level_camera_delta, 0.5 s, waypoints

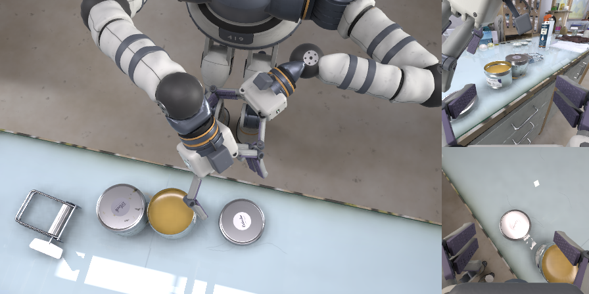R 26 712 182, 35 83 -43, -77 0 -64, 120. L -1 731 307, -77 24 -59, -61 0 79, 120. Camera 835, 1 93 36, 100 -1 0

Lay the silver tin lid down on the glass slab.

R495488506500500500500 L499500499500500499500
